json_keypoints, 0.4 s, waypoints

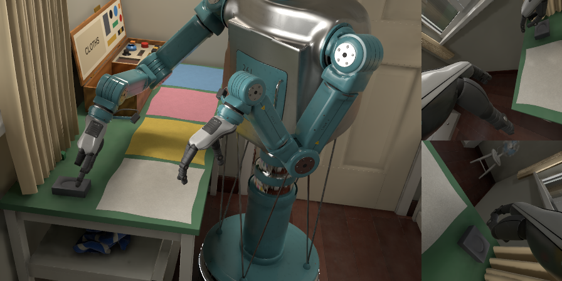R 618 -151 797, 25 -26 -93, 73 69 0, 0, tips 33 78 94, 29 110 122, 5 40 64. L 431 116 879, 0 0 -100, -100 0 0, 96, tips 15 12 123, 21 -106 124, 4 -106 125. Base. Camera 1007 787 1493, -57 -64 -52, -77 63 7
{"right": {"points": [587.6, -120.1, 909.2, 610.2, -158.2, 797.2, 624.8, -144.4, 797.3], "thumb": [32.9, 77.7, 94.3], "index": [29.2, 109.7, 121.5], "middle": [5.3, 40.4, 63.8]}, "left": {"points": [430.9, 116.2, 998.7, 372.7, 116.3, 878.9, 488.7, 116.3, 878.6], "thumb": [15.2, 12.0, 123.1], "index": [21.2, -105.6, 124.2], "middle": [4.1, -106.2, 125.3]}, "base": [0.0, 0.0, 0.000]}

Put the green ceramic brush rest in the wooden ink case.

{"right": {"points": [589.7, -116.9, 907.5, 613.3, -154.8, 795.7, 627.3, -140.5, 795.6], "thumb": [32.9, 77.7, 94.2], "index": [29.2, 109.6, 121.5], "middle": [5.3, 40.4, 63.7]}, "left": {"points": [431.0, 116.1, 998.8, 373.0, 116.1, 878.8, 489.0, 116.2, 878.8]}, "base": [0.1, -0.1, 0.000]}
